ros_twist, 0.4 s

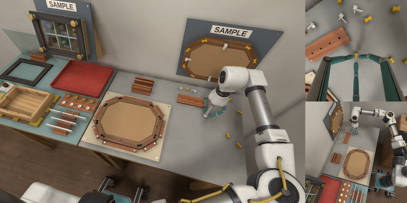R 621 -429 889, 0 0 -100, -85 -53 0, 22, tips 0 -17 200, 15 9 199, -15 9 199. Base. Camera 186 -238 1583, 53 13 -84, 25 -97 1

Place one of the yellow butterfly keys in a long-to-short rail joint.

twist: {linear: {x: -0.002, y: 0.001, z: -0.016}, angular: {x: 0.00, y: 0.00, z: 0.04}}
gripper: {position: 0.022}
thumb: {thumb_x: 0.000, thumb_y: 0.000, thumb_z: 0.000}
index: {index_x: 0.000, index_y: 0.000, index_z: 0.000}
middle: {middle_x: 0.000, middle_y: 0.000, middle_z: 0.000}
cmd_vel: {linear: {x: 0.000, y: 0.000}, angular: {z: 0.000}}
